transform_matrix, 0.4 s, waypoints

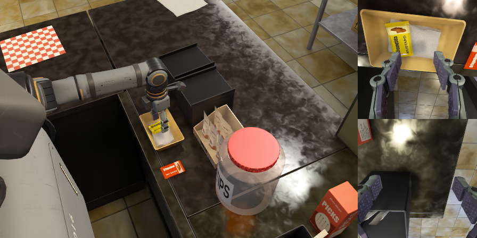R 641 -215 175, 0 0 -100, 0 -100 0, 106. L 395 459 81, -1 1 -100, 12 -99 -2, 53. Camera 202 -228 937, 23 60 -77, 91 -40 -4
right matrix: 1.000 0.000 -0.003 0.641 0.000 -1.000 -0.002 -0.215 -0.003 0.002 -1.000 0.175; gripper: 0.106
left matrix: 0.992 0.123 -0.014 0.395 0.123 -0.992 0.014 0.459 -0.012 -0.016 -1.000 0.081; gripper: 0.053

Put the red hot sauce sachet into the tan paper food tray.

right matrix: 1.000 0.000 -0.002 0.641 0.000 -1.000 0.000 -0.215 -0.002 0.000 -1.000 0.175
left matrix: 0.999 0.049 -0.015 0.380 0.049 -0.999 0.001 0.349 -0.015 -0.001 -1.000 0.105; gripper: 0.062
